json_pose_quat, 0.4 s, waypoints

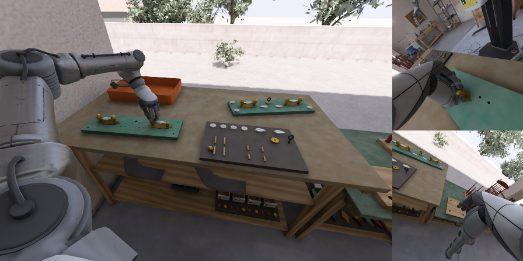R 502 -450 255, 0 0 -100, 100 0 0, 104, tips 9 -10 133, 25 112 135, 7 113 135, -11 113 131. L 556 531 65, 1 0 -100, 13 99 0, 12, tips 16 -36 134, 26 -65 135, 7 -65 135, -11 -47 60. Base. Head 29 39. Camera 129 43 482, 68 38 -63, 49 -87 0
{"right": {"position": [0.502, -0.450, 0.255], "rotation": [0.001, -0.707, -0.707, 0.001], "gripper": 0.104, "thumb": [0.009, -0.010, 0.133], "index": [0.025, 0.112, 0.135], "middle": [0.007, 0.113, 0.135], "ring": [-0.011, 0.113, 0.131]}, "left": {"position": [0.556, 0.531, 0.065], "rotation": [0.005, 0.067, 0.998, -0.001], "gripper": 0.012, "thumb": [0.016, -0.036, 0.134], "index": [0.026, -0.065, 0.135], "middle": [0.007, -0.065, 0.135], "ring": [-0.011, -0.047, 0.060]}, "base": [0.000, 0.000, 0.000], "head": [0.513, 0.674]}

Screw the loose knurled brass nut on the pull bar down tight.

{"right": {"position": [0.502, -0.451, 0.254], "rotation": [0.001, -0.707, -0.707, 0.000]}, "left": {"position": [0.556, 0.529, 0.066], "rotation": [0.001, 0.354, 0.935, -0.001], "gripper": 0.000, "thumb": [0.016, -0.052, 0.130], "index": [0.024, -0.056, 0.133], "middle": [0.006, -0.058, 0.133], "ring": [-0.012, -0.046, 0.060]}, "head": [0.511, 0.675]}
